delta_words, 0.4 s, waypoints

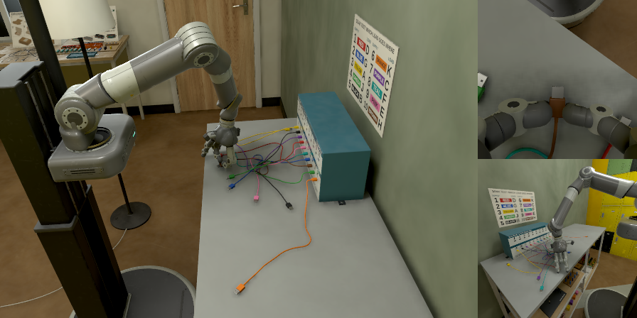R -116 877 1285, -18 98 -9, -55 -2 84, 9, tips 0 -17 158, 30 102 173, 0 15 160, -30 105 171. Base. Camera 893, -3 55 83, 100 5 0

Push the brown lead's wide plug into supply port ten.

R left 7 down 7 near 3 tipnear 1 cw 1 open 2t500498500i500501500m500502500r500500500 B500500500
